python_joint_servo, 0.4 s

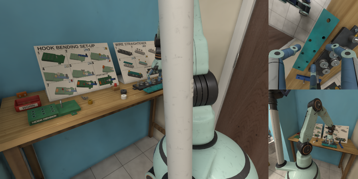R joints 47 11 119 11 42 -43, 258 -296 50, 1 -2 -100, 98 -20 1, 78, tips 0 -47 146, 41 23 146, -41 24 147. Torso joints 200. Base. Camera -162 439 364, 59 -70 -41, -76 -65 2
arm.servo_j([0.826, 0.185, 2.083, 0.185, 0.738, -0.755])
arm.gripper.move(0.078)
arm.move_thumb(0.000, -0.047, 0.146)
arm.move_index(0.041, 0.023, 0.146)
arm.move_middle(-0.041, 0.024, 0.147)
torso.move(0.200)
base.move(0.000, 0.000, 0.000)

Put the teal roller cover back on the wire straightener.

arm.servo_j([0.819, 0.231, 2.094, 0.197, 0.689, -0.765])
arm.gripper.move(0.079)
arm.move_thumb(0.000, -0.046, 0.146)
arm.move_index(0.041, 0.024, 0.146)
arm.move_middle(-0.041, 0.024, 0.146)
